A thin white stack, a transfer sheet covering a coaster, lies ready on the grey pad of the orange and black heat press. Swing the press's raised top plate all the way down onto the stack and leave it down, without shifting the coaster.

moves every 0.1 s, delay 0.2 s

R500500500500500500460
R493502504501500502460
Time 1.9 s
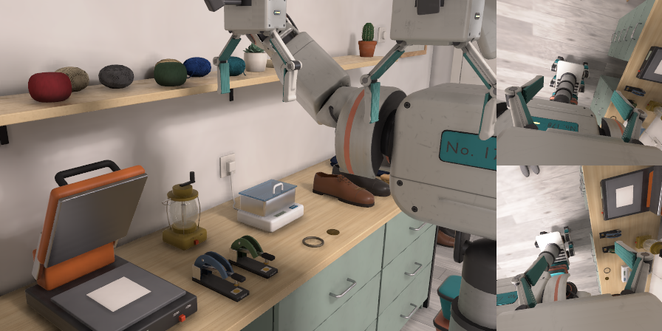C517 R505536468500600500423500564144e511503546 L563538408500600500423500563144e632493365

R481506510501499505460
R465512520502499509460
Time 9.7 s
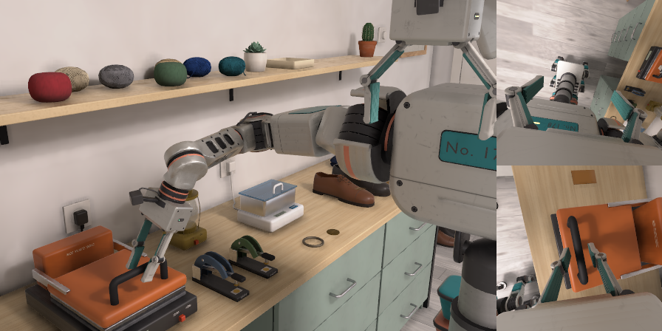C517 R443630487459590489425474561042e509576569 L563538408500600500423500563144e632492365

R518434505500500499540e495491497
R514445504
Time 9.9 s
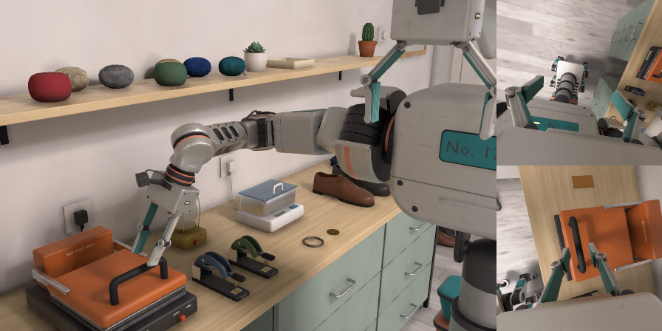C517 R446620488459590488425474561061e509576570 L563538408500600500423500563144e632492365

R509464502
hold
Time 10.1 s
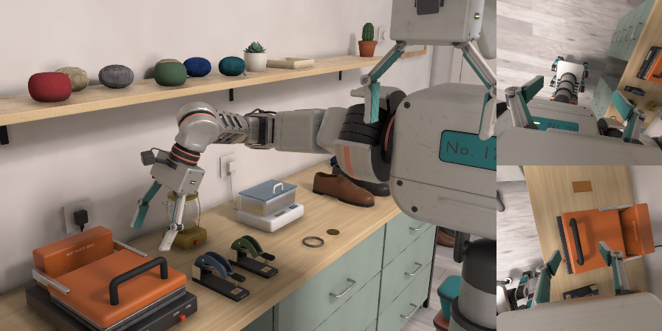C517 R449609489459590488425474561090e509574570 L563538408500600500423500563144e632492365

R502492500501500500500
R500498500
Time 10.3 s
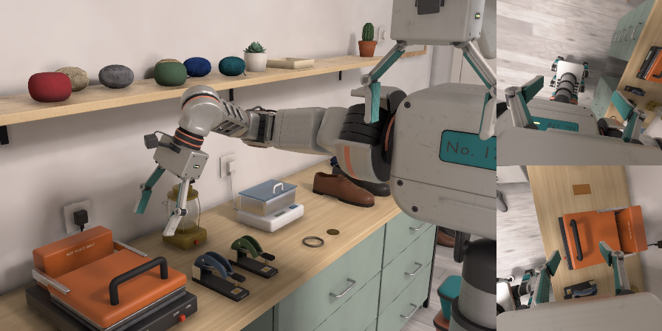C517 R451603489459591488425474561090e508573570 L563538408500600500423500563144e632492365

hold
hold
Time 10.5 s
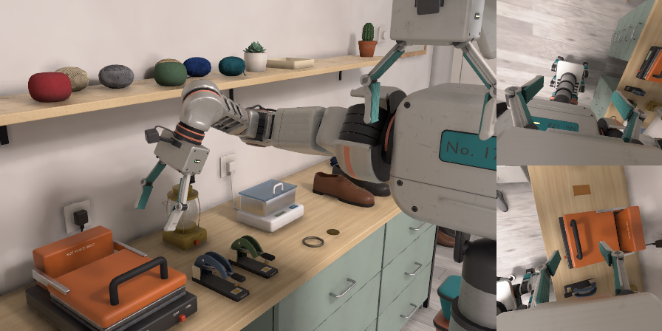C517 R451602489459591489425474561090e508573569 L563538408500600500423500563144e632492365

R500500500
hold
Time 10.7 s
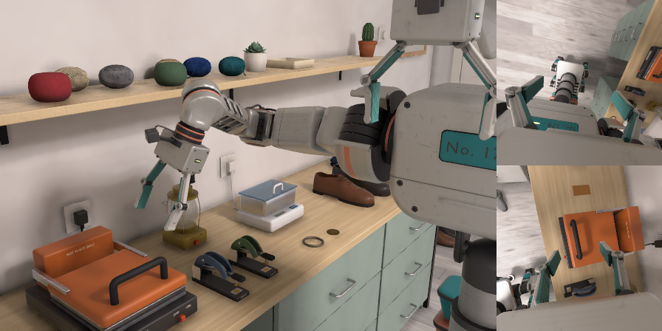C517 R451602489459591489425474561090e508573569 L563538408500600500423500563144e632492365

hold
hold
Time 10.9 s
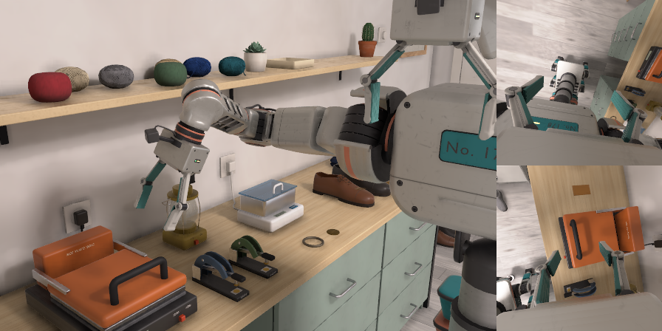C517 R451602489459591489425474561090e508573569 L563538408500600500423500563144e632492365

hold
hold
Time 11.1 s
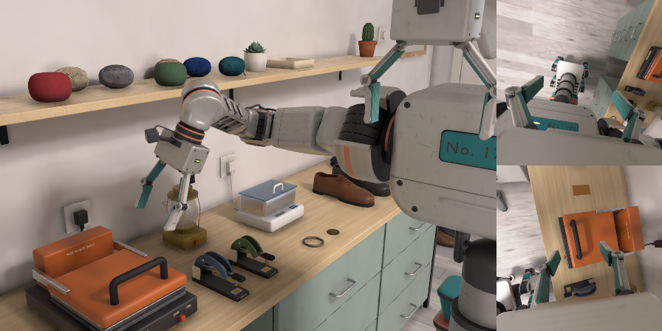C517 R451602489459591489425474561090e508573569 L563538408500600500423500563144e632492365

hold
hold
